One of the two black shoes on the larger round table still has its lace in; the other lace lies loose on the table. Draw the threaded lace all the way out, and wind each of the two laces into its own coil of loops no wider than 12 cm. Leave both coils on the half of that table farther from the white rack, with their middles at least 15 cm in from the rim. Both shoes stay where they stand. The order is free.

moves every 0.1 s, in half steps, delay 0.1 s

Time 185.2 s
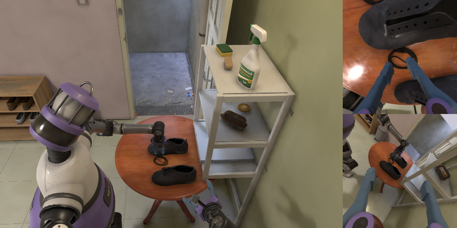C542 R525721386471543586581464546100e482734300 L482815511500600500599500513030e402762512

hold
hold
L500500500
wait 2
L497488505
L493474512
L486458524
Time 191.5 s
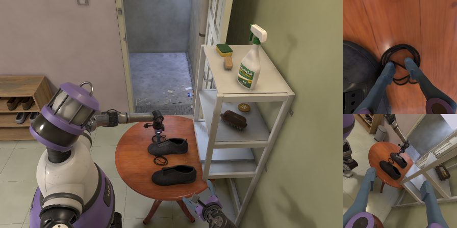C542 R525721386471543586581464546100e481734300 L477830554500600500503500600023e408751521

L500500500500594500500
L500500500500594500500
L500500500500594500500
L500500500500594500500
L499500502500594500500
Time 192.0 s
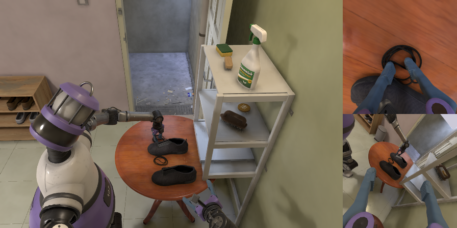C542 R525721386471543586581464546100e481734300 L477830554500600500580500560023e408747524

L500500500500594500500e501496503
L500500500500594500500
L501502498500594500500
L500500500500596500500
L499500502500594500500
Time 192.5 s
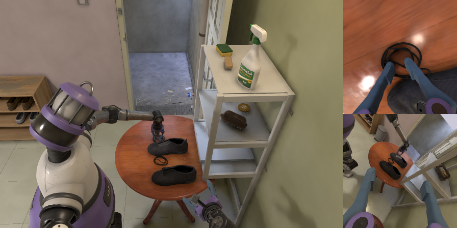C542 R525721386471543586581464546100e481734300 L477831554500600500599500484023e408746525

L500500500500590500500
L500500500500568500500
L500500500499546502500
L500500500499536502500
L500502500500534500500
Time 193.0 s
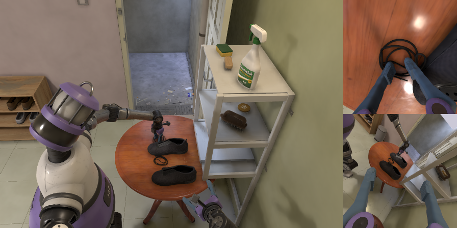C542 R525721386471543586581464546100e481734300 L477830555500600500561500421023e409744526

L503500499500532500500
L501500498500526500500e505480512
hold
L498500503
hold
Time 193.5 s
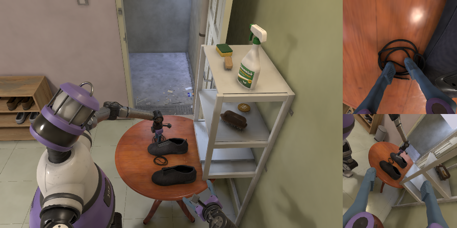C542 R525721386471543585581464546100e482734300 L477830554500600500543501410023e410741528

L500500500
hold
hold
hold
hold
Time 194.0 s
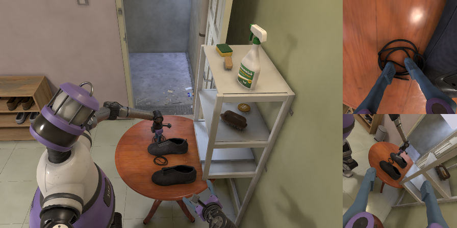C542 R525721386471543585581464546100e482734300 L477830554500600500543500410023e410741528

hold
hold
hold
L500500500500492500494
L500500500500484500500
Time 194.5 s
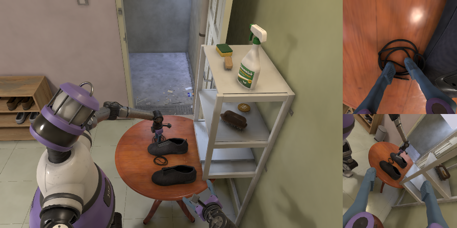C542 R525721386471543585581464546100e482734300 L477830554500600500544500410023e410741528

L500496500500488500500
L500490500
L500478500
L500464500500498500500
L506454506500488500500
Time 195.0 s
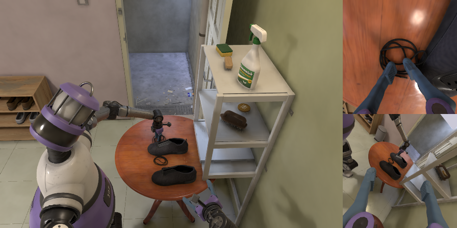C542 R525721386471543585581464546100e482734300 L477828554500600500550500414017e409740529

L514450515500476500500
L520452521498472499500
L521456524500472500500
L512472514500482500500
hold
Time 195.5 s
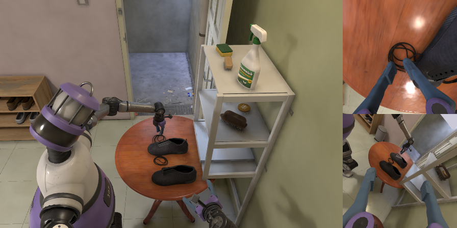C542 R525721386471543585581464546100e482734300 L481815559500600500567500425017e410735531

hold
L500502500
L500500500500492500500
L496494495500456500500
L493488489500418500500
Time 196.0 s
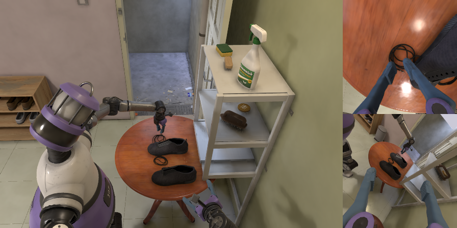C542 R525721386471543585581464546100e482734300 L481813559500600500578500438017e409734531

L490482482500400500500
L485478477500396500500
L482472475500396500500
L480470467498396499500
L483470455498396499500
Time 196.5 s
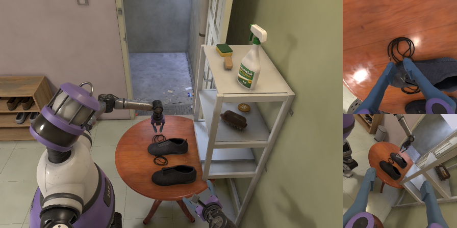C542 R525721386471543585581464546100e482734300 L477808553500600501598500520017e403732534

L486474445497396501500
L492480439499396502500
L497486438499396502500
L501492436498396499500
L504496435500396500500e498520492
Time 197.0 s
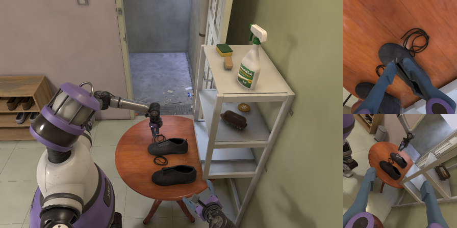C542 R525721386471543585581464546100e482734300 L475802537500600500538500593017e397728536

L506502434499396502500
L510508436500396500500
L512514440500396500500
L513520443498396499500
L514530445500396500500
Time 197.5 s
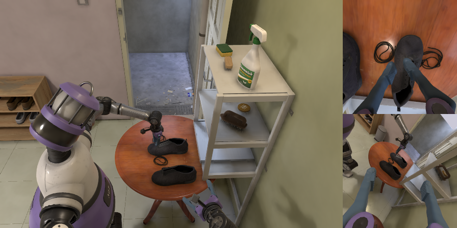C542 R525721386471543585581464546100e481734300 L477804518500600500436500577017e399737531

L515538451500396500500
L517540464500396500500
L517542475500396500500
L514538480500396500500
L512532484500396500500e505548461
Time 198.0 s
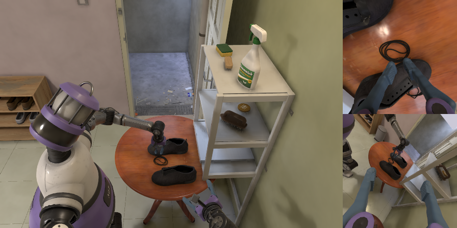C542 R525721386471543585581464546100e481734300 L481814509500600500400500499017e402749524

L509526489500398500500
L505522491500402500500
L503526495502434501500
L501534498502468501500
L500538500501484498500
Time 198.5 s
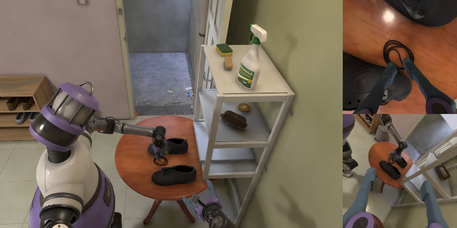C542 R525721386471543585581464546100e481734300 L483823507499600500432499427017e404760514

L500536500501492498500
L500532500
L500526500500510500500
L501514503500548500500
L502504504500586500500
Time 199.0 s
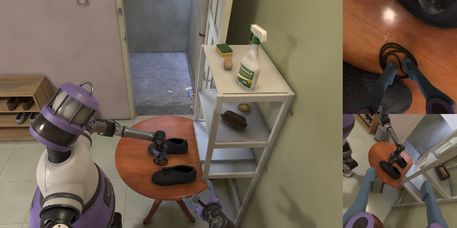C542 R525721386471543585581464546100e481734300 L483831507500600500424500435017e404761512

L500500507500600500500
L500500504500602500500
L501498503498602499500
L501498503498602499500
L502500501500604500500
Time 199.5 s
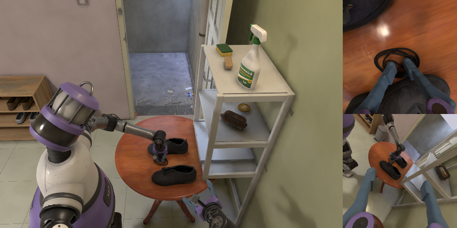C542 R525721386471543586581464546100e481734300 L483831508500600500401500516017e406755518

L501500498500604500500
L501500498500602500500
L499500497500602500500
L499500497500602500500
L501500498500602500500
